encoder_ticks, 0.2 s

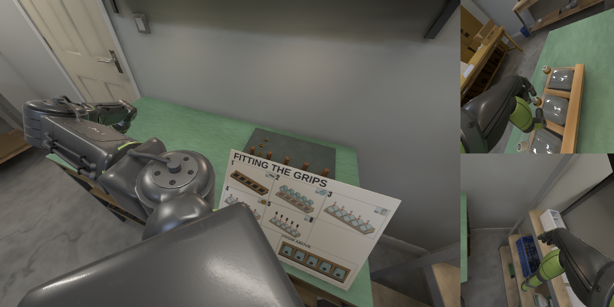R joints 124 40 -81 88 -93 97 -132, 505 -189 506, 0 0 -100, 100 0 0, 96, tips 15 -12 123, 21 106 124, 4 106 125, -13 107 122, -28 104 102. L joints 86 130 -119 65 70 -75 119, -183 756 81, 0 3 -100, 100 -9 0, 17, tips 17 -25 106, 17 -69 108, 6 -43 74, -10 -41 64, -22 -40 58. Torso joints 445. Base. Head 66 46. Camera 52 76 615, 28 63 -72, 91 -41 0
3453,2502,1126,3047,991,3147,541,96,15,-12,123,21,106,124,4,106,125,-13,107,122,-28,104,102,3025,3531,694,2792,2845,1192,3405,17,17,-25,106,17,-69,108,6,-43,74,-10,-41,64,-22,-40,58,445,0,0,2048,2799,2572

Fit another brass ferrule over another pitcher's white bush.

3453,2502,1126,3047,991,3147,541,96,15,-12,123,21,106,124,4,106,125,-13,107,122,-28,104,102,3014,3536,707,2800,2847,1186,3404,17,17,-25,106,17,-70,107,6,-43,74,-10,-41,65,-22,-40,59,445,0,0,2048,2798,2572
